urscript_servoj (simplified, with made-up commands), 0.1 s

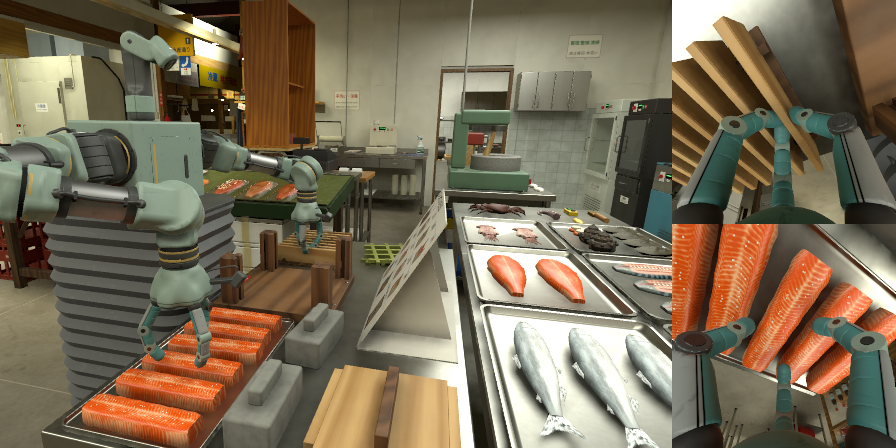R joints 104 74 -118 126 -122 91 -65, 360 -366 60, 0 0 -100, 0 -100 0, 70, tips 0 -44 147, 37 21 147, -37 21 147. L joints 66 54 -71 129 -144 122 -60, 378 242 55, 0 1 -100, 0 -100 -1, 4, tips 0 14 145, 6 -6 143, -6 -6 143. Torso joints 325. Base. Camera 743 -902 427, -23 94 -24, 97 24 1
right: servoj([1.8118, 1.2885, -2.0512, 2.1979, -2.1310, 1.5811, -1.1327])
right: rq_move(129)
right: set_thumb([0.000, -0.044, 0.147])
right: set_index([0.037, 0.021, 0.147])
right: set_middle([-0.037, 0.021, 0.147])
left: servoj([1.1471, 0.9395, -1.2416, 2.2539, -2.5111, 2.1225, -1.0395])
left: rq_move(247)
left: set_thumb([0.000, 0.014, 0.145])
left: set_index([0.006, -0.006, 0.143])
left: set_middle([-0.006, -0.006, 0.143])
set_torso([0.325])
set_base([0.000, 0.000, 0.0000])

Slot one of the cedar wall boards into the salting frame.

right: set_index([0.037, 0.022, 0.147])
right: set_middle([-0.037, 0.022, 0.147])
left: servoj([1.1565, 0.9388, -1.2402, 2.2545, -2.5060, 2.1301, -1.0417])
left: rq_move(233)
left: set_thumb([0.000, -0.010, 0.129])
left: set_index([-0.012, 0.012, 0.126])
left: set_middle([0.012, 0.012, 0.127])
set_base([0.000, 0.000, 0.0002])
